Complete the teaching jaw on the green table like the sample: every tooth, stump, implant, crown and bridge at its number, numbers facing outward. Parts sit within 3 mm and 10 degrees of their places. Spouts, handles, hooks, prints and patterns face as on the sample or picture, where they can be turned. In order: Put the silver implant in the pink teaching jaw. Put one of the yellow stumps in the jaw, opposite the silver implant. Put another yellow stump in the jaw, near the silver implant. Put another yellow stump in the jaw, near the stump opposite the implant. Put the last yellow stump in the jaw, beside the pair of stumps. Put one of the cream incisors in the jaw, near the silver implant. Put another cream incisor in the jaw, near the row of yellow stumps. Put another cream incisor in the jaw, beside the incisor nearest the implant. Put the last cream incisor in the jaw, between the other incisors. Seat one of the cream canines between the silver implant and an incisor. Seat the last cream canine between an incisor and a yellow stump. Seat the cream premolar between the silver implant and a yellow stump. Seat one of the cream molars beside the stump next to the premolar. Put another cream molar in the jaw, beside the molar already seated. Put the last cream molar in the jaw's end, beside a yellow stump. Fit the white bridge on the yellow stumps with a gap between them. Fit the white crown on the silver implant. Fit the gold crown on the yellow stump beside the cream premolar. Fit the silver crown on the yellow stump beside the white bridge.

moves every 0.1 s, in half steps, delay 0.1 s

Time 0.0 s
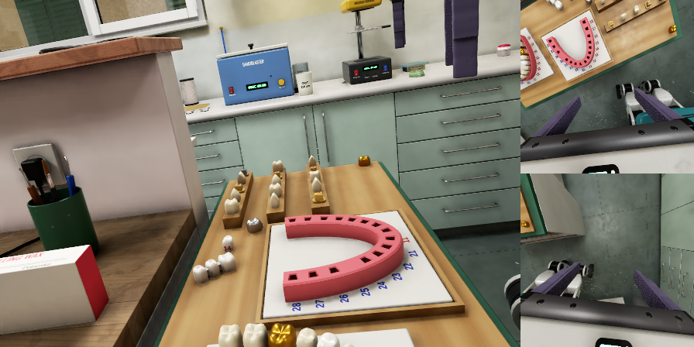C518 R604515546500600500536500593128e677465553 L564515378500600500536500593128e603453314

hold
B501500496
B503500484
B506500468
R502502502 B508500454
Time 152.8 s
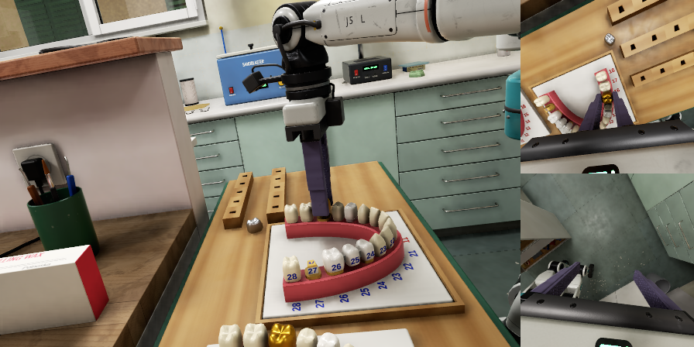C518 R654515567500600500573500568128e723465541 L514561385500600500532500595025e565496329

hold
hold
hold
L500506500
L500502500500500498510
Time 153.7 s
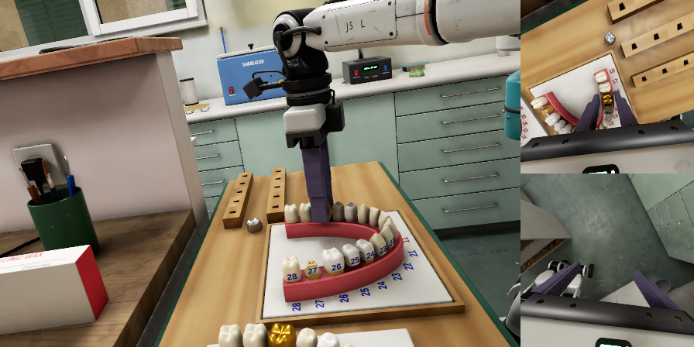C518 R654515567500600500573500568128e723465541 L514563385500600500532500595035e565496329

L500488500
L500476500500496500500
L498460502500486500500
L492450504500470500496e488506506
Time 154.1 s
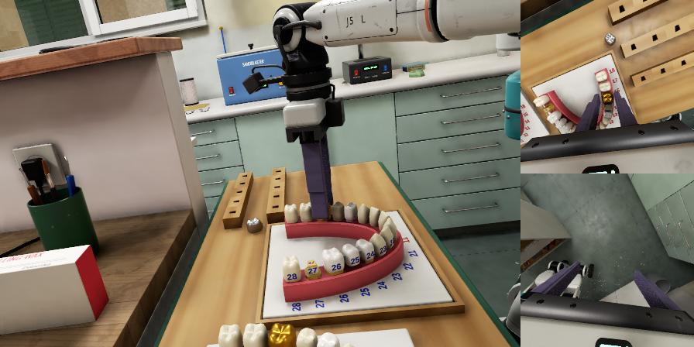C518 R654515567500600500573500568128e723465541 L514560385500600500531500595034e565496329

L484464508500446500500e480506512
L478486514500426500500e474502516
L466496519500412500500e466500521
L456500525500406500500
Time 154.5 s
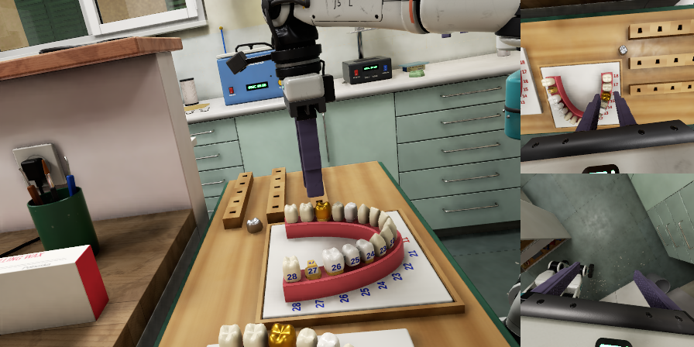C518 R654515567500600500573500568128e723465541 L511552386500600500493500600030e561497331

L450502529500404500500
L446500531500404500500
L444500533500404502500
L444500531500404502500
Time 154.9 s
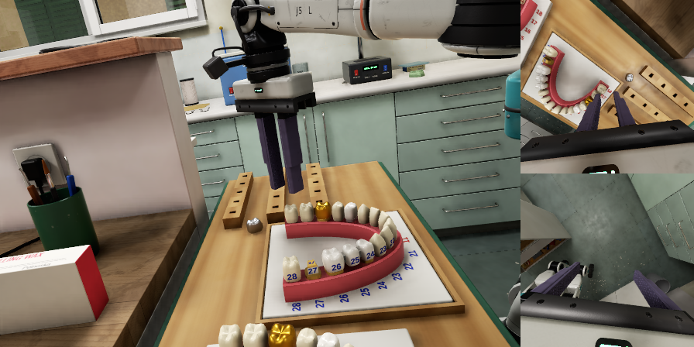C518 R654515567500600500573500568128e723465541 L500552393501600500428501570030e551496339

L448502529500404502500
L456508525500406502500
L466524519500412502500
L476540514502422502500
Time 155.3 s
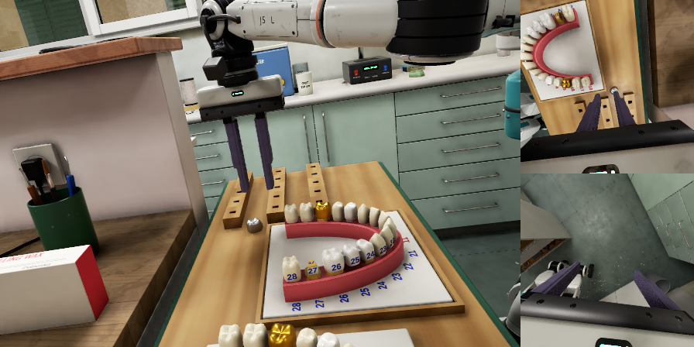C518 R654515567500600500573500568128e723465541 L489553399501600499400501504030e542497348

L486552506500444502500
L494552504500466500500
L496534502
L498516500500496502500
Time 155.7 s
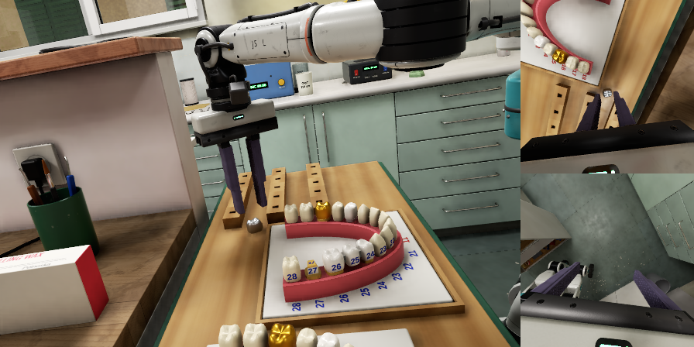C518 R654515567500600500573500568128e723465541 L485563401501600500408500460030e540498350

hold
hold
L500500500
hold
hold
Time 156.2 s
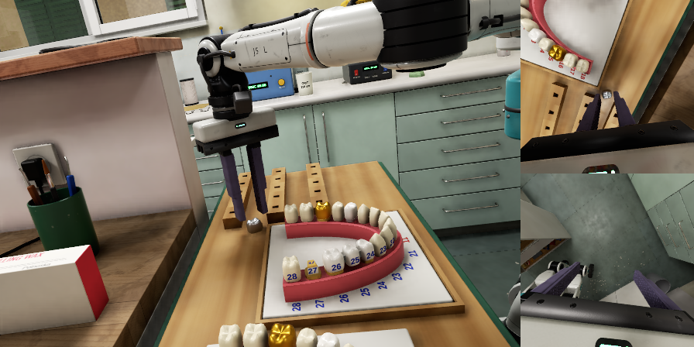C518 R654515567500600500573500568128e723465541 L485566401500600500409500459030e540498350

L500510500
L500520498
L500526498
L500526500
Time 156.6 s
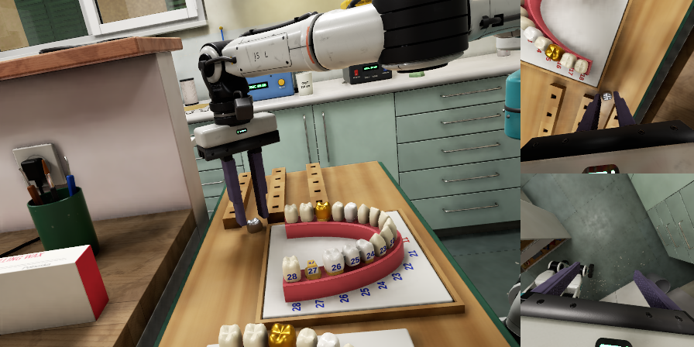C518 R654515567500600500573500568128e723465541 L485568401500600500409500459030e540498350

L500520500
L500510500500500500482
L500504500
hold
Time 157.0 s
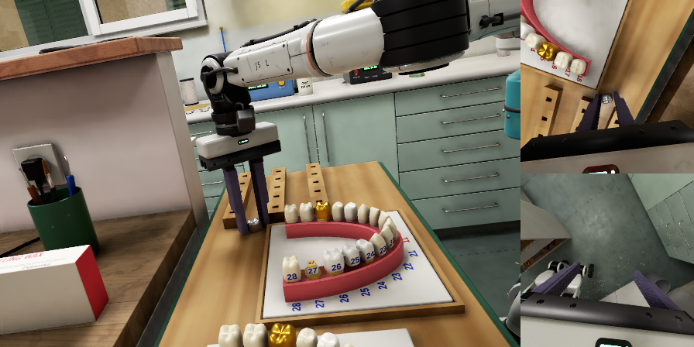C518 R654515567500600500573500568128e723465541 L485572401500600500409500459030e540499350

hold
hold
hold
L500498500
L500488500
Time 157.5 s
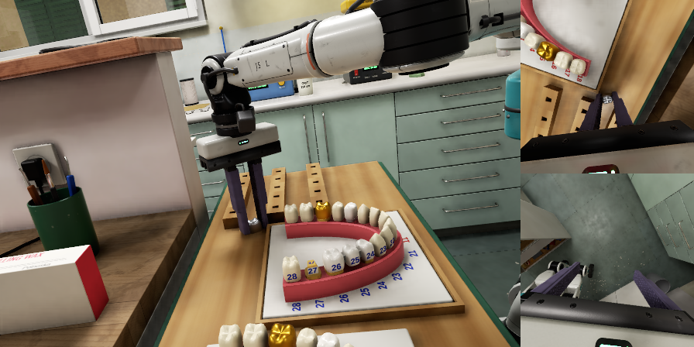C518 R654515567500600500573500568128e723465541 L485572401500600500409500459025e540499350

L500474500502502500500
L502448492500510500500
L506426482500522500500
L515424462500546498500
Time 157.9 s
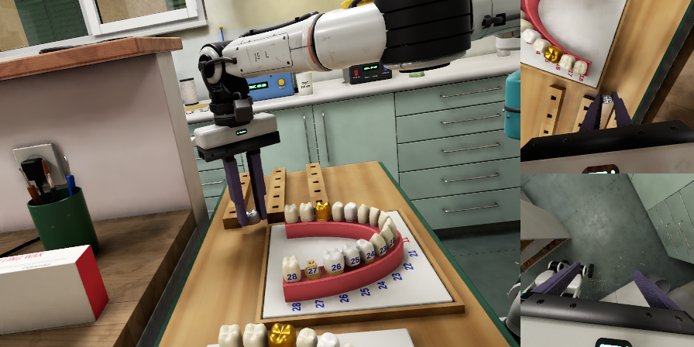C518 R654515567500600500573500568128e723465541 L485566400499600500408500462025e541498349

L525438438500568498500
L531464418500584500500e547498449
L535486407498596500500e557502445
L535498403498600498500e561502447
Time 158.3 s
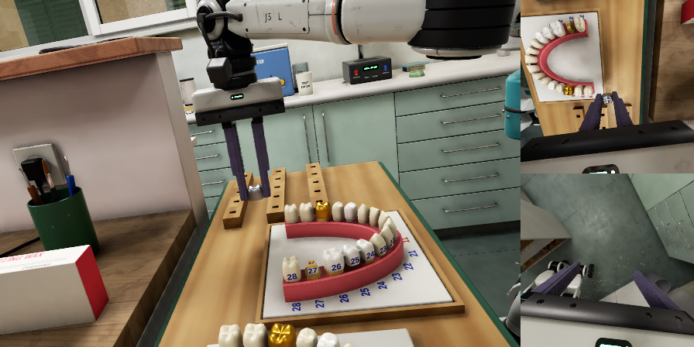C518 R654515567500600500573500568128e723465541 L490553388499600501400499509025e548496341

L537500401500600498500e567500451
L537502401500598500500e569500455
L535500403498598500500e565504463
L531500412498594500500
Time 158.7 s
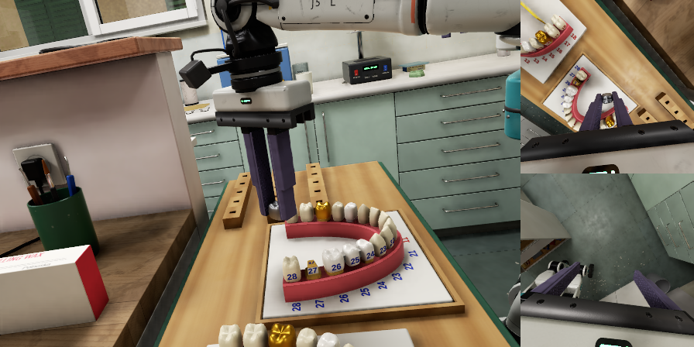C518 R654515567500600500573500568128e723465541 L498552366500600501433499575025e564497329

L527502424498584500500
L519506448498560500500
L510510470498536498500
L504514488498518498500
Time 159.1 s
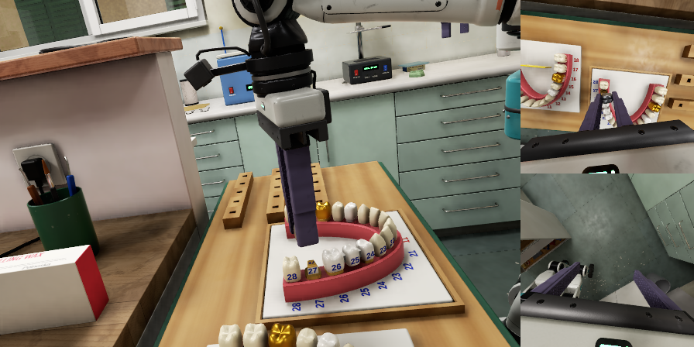C518 R654515567500600500573500568128e723465541 L504553349499600501488499599025e574497324

L500514498500506500500
hold
hold
L500500500
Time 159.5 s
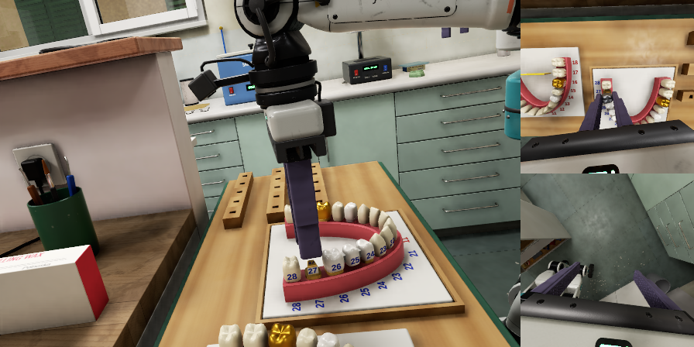C518 R654515567500600500573500568128e723465541 L505555348500600500496500600025e575497324

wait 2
L500506500
L500512500500502500500
L502514500
L500514500
